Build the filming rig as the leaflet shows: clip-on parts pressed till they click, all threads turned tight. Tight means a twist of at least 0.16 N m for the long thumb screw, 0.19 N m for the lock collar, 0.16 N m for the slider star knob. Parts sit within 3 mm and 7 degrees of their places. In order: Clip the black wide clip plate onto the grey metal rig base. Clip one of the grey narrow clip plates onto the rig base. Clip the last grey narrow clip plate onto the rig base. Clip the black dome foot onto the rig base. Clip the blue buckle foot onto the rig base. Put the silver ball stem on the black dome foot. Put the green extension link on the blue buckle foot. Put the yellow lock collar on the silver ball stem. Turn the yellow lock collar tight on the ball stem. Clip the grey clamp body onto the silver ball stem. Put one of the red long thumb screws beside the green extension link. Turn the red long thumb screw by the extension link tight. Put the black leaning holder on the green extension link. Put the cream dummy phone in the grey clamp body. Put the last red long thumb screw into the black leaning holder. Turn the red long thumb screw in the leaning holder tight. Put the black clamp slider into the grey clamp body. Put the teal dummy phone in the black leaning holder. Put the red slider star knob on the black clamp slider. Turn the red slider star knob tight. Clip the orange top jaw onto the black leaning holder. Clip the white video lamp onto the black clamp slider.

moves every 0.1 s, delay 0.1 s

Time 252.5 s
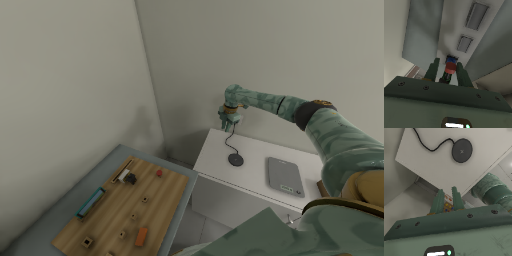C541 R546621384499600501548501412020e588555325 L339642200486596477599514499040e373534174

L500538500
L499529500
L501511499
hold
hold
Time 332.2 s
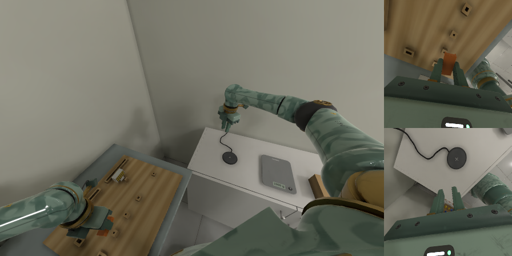C541 R546621384499600501548501412020e588555325 L423633277508600500599492492025e371557232

L454482464499499496500
L454487460499499496500
L455489458499499496500
L456489457499499496500
L456489457499499497500
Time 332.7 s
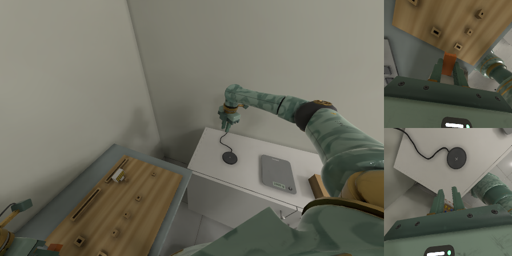C541 R546621384499600501548501412020e588555325 L398624257516599499599484494025e366547196

L455490457499499497500
L454490458498499496500
L454489458498499496500e516494465
L455489459499499496500e516496470
L455490459499499496500e513498478
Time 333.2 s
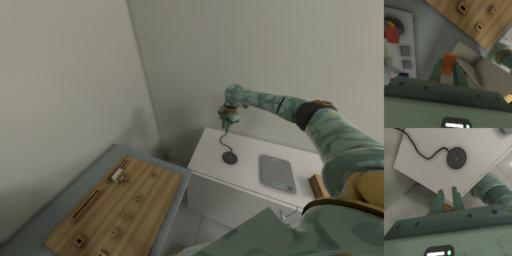C541 R546620384499600501548501412020e588555325 L373618234523597498597477497025e374540170

L454490458498499496500e510498485
L455489458498499497500e506499491
L455489458499499497500e503498496
L454488458499499496500e498498503
L454488459498499496500e494501509
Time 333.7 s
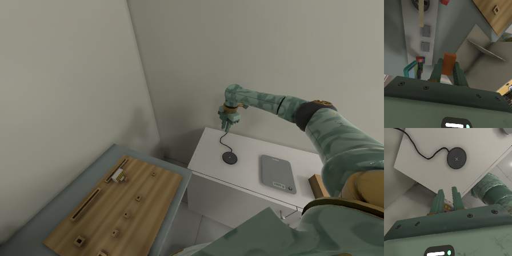C541 R546621384499600501548501412020e588555325 L348612211531595498595469499025e379539162

L454489460498499497500e490503515
L457491461498499497500
L463493464498499497500
L476499474
L488506484499500500500
